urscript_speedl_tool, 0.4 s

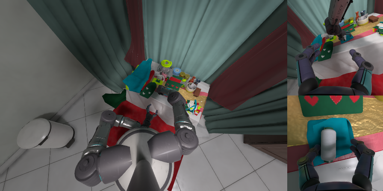R 223 799 463, 49 81 32, 79 -26 -55, 58, tips 0 -35 96, 8 34 97, -8 34 97. L 71 656 245, 41 19 89, 76 47 -45, 57, tips 0 34 96, 8 -34 96, -8 -34 97. Camera 822, 0 88 47, 100 0 0

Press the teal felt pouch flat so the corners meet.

speedl(in_tool([-0.005, -0.004, -0.004, 0.00, 0.00, 0.00]), a=5) # right
rq_move(76) # right
set_thumb([0.000, 0.000, 0.000]) # right
set_index([0.000, 0.000, 0.000]) # right
set_middle([0.000, 0.000, 0.000]) # right
speedl(in_tool([0.000, 0.000, 0.000, 0.00, 0.00, 0.00]), a=5) # left
rq_move(82) # left
set_thumb([0.000, 0.000, 0.000]) # left
set_index([0.000, 0.000, 0.000]) # left
set_middle([0.000, 0.000, 0.000]) # left
